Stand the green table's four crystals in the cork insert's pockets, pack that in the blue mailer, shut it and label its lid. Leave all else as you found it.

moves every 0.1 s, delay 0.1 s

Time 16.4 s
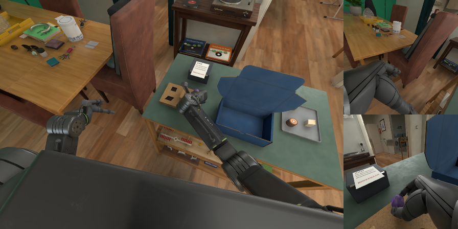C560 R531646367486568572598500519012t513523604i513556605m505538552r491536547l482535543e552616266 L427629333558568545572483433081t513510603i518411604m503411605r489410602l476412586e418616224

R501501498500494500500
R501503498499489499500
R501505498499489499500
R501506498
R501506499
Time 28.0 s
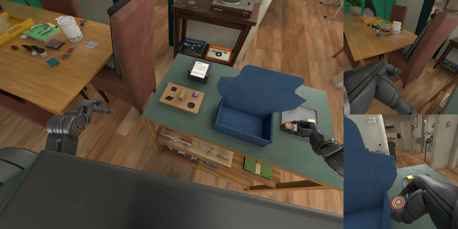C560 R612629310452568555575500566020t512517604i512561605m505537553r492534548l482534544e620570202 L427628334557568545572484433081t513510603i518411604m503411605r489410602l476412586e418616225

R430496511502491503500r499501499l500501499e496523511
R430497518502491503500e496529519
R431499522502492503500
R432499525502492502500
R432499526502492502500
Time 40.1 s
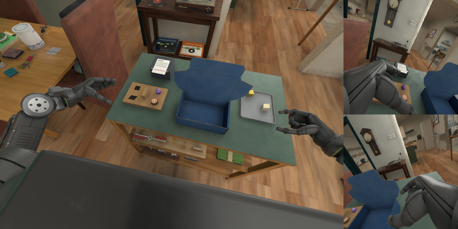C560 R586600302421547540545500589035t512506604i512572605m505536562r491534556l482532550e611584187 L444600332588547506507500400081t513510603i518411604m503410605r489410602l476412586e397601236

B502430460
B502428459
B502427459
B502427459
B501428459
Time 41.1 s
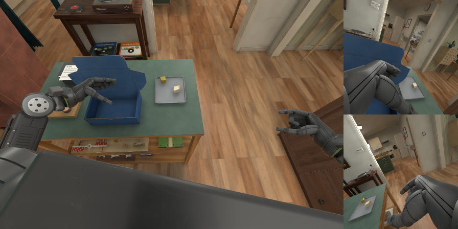C560 R586600302421547540545500589035t512506604i512572605m505536562r491534556l482532550e609584188 L443600332588547506507500400081t513510603i518411604m503410605r489410602l476412586e395601236

B502451472
B501456475
B501463479
B502470483
B502478488
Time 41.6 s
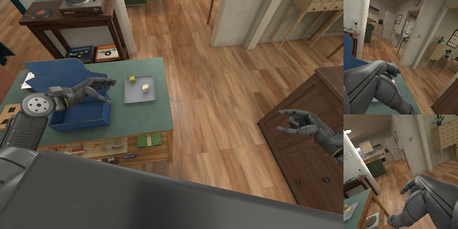C560 R586600303421547540545500589035t512506604i512572605m505536562r491534556l482532550e608584189 L443600332588547506507500400081t513510603i518411604m503410605r489410602l476412586e393601236

B501485492
hold
hold
hold
hold
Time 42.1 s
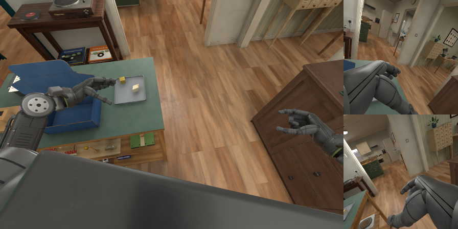C560 R586600303421547540545500589035t512506604i512572605m505536562r491534556l482532550e607584190 L443600332588547506507500400081t513510603i518411604m503410605r489410602l476412586e393601235

hold
hold
hold
Li499500500m500511500r500504501
Li497500500m500533492r500524499l501513505
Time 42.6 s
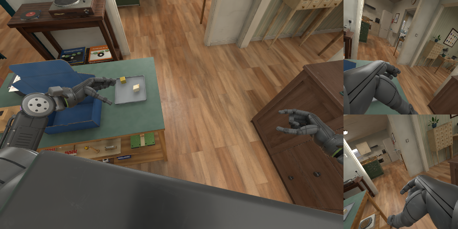C560 R586600302421547540545500589035t512506604i512572605m505536562r491534556l482532550e607584190 L443600332588547506507500400081t513510603i518411604m503411605r489410602l476412586e393601235

Li496500500m501548473r501551481l504539502
Li496500500m502540461r502550460l506553481
Lm502520466r503529456l504540462
Ll503517464
Lr500500489l501502482
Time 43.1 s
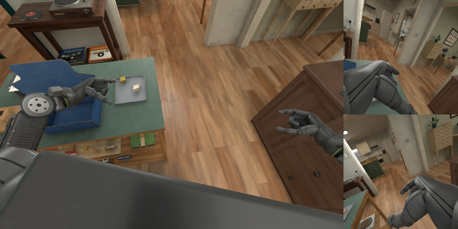C560 R586600302421547540545500589035t512506604i512572605m505536562r491534556l482532550e607584190 L443600332588547506507500400060t513510603i513412604m505463566r492466562l482468562e393601235

Lr500500497l500499494
L499501502500498500500t500496501i500505501l500499497
L498505507499493501500t500490501i500510501
L496509513498487501500t500489501i500512501
L494513518497482502500t500487500i500508499
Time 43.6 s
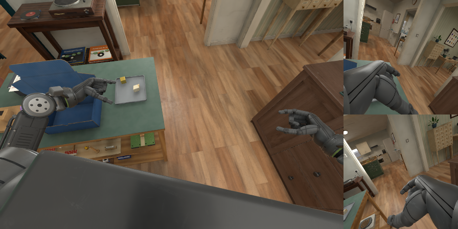C560 R586600302421547540545500589035t512506604i512572605m505536562r491534556l482532550e607584190 L443601334587548511513499401046t513502605i513423606m505463563r492466556l482467550e393602235

L493516521497478503500t500488500i500508499
L493517522497476503500t500496500i500501500
L493517523497475503500t501484499i501516499m500500498r500500498l501500499
L493517524497475503500t500497500i500504500m500500499r500500499l501500500
L493517524497475503500t500489499i500512499
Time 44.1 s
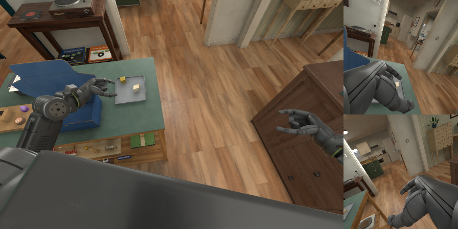C560 R586600302421547540545500589035t512506604i512572605m505536562r491534556l482532550e607584190 L440608343580551532539496408026t513487604i513435605m506463562r492466555l482467550e401609237

L493517524497475503500t499503500i499496500m500500501r500500501
L494517524497475503500
L494517525497475503500
L494518525496475503500
L494518525496475503500e549520524
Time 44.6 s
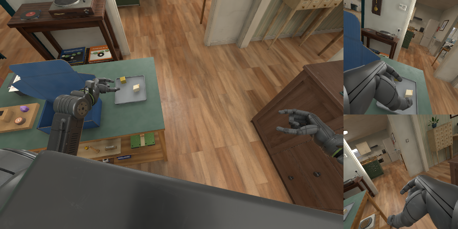C560 R586600302421547540545500589035t512506604i512572605m505536562r491534556l482532550e607584190 L437615353563556554568495427027t512488604i512433605m505463562r492466556l483467550e419620244

L495518525496475503500e542514525
L494518525496474503500e534509526
L494517525497474503500e527506528
L494517525497475503500e523503530
L494517525497475504500e520501533
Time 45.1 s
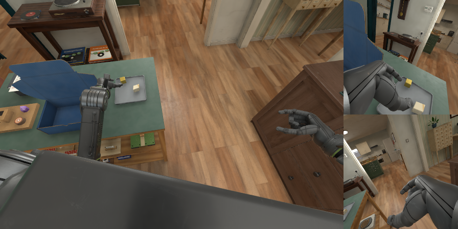C560 R586600302421547540545500589035t512506604i512572605m505536562r491534556l482532550e607584189 L434622364540561569589494454028t512488604i512433605m505463562r492466556l483467550e432624255

L494517526496475504500e521499535
L494518526496475503500e526498537
L494518527497475503500e531496538
L494519527497475503500e533493540
L494520528497476503500e531489542
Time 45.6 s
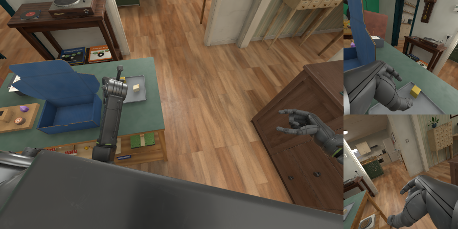C560 R586600302421547540545500589035t512506604i512572605m505536562r491534556l482532550e607584189 L430631376509566575599497490028t512488604i512433605m505463562r492466556l483467550e442623269

L495522528497478503500e525486542
L496524526497484502500
L497522521
L498515513499496500500
hold
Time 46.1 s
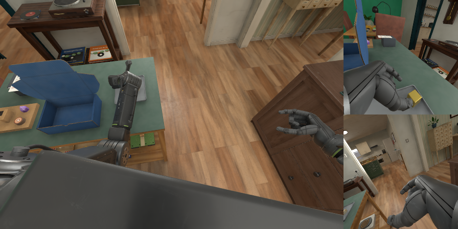C560 R586600302421547540545500589035t512506604i512572605m505536562r491534556l482532550e607584189 L428639386492568573599500511028t512488604i512433605m505463562r492466556l483467550e448619282

hold
hold
L499500499
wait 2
L498500499
hold
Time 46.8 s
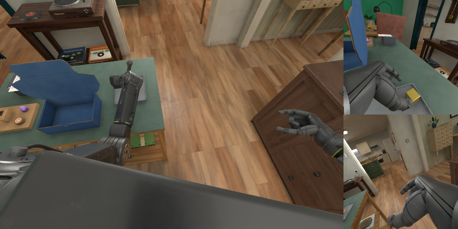C560 R586600302421547540545500589035t512506604i512572605m505536562r491534556l482532550e607584189 L428640387492568573599500511028t512488604i512433605m505463562r492466556l483467550e449618282

hold
L498499499
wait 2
L499500499
hold
L499506504
L498513509500499500500
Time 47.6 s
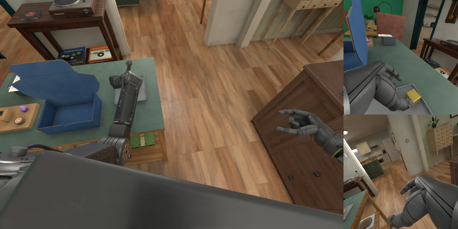C560 R586600302421547540545500589035t512506604i512572605m505536562r491534556l482532550e607584189 L428640387492568573599500511028t512488604i512433605m505463562r492466556l483467550e448618283

L497519515
L497523517
L497522517
L497520515
L497514510
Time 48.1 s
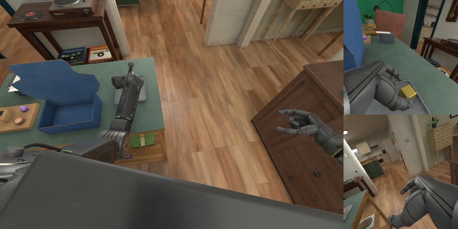C560 R586600302421547540545500589035t512506604i512572605m505536562r491534556l482532550e607584189 L427648393491568572599500512028t512488604i512433605m505463562r492466556l483467550e449614289

L498508505
hold
hold
hold
Lt500498500i500502500
Lt500494500i500505500
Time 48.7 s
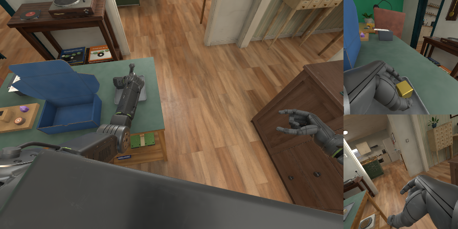C560 R586600302421547540545500589035t512506604i512572605m505536562r491534556l482532550e607584189 L427651395491568573599500512027t512488604i512434605m505463562r492466556l483467550e449613291

hold
Li500505500
Lt500496500i500505500
Lt500496500i500505500
Li500505500
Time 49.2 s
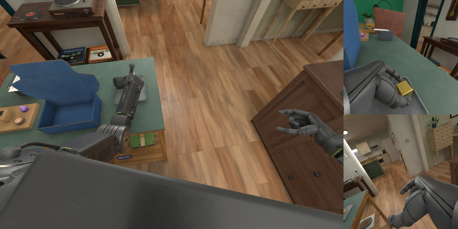C560 R586600302421547540545500589035t512506604i512572605m505536562r491534556l482532550e607584189 L427651395491568573599500512017t512481604i512441605m506463562r492466556l483467550e449613291

Lt500501500i500505500
Lt501495499i501505499
Lt501487497i502512497m500500497r500500498l500500498
L499499499t502478494i503519494
L499490499i503519494r500500497
